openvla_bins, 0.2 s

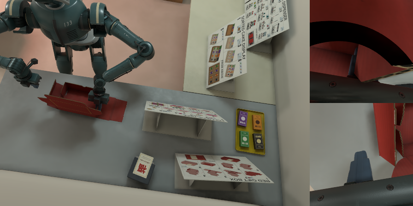R -651 -94 1225, -7 36 93, 98 19 0, 0. L -338 46 1340, -17 81 57, 98 20 1, 2. Base. Camera 1313, 8 -35 -93

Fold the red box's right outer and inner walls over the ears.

128 128 128 128 128 128 0 128 128 128 128 128 128 1 128 128 128
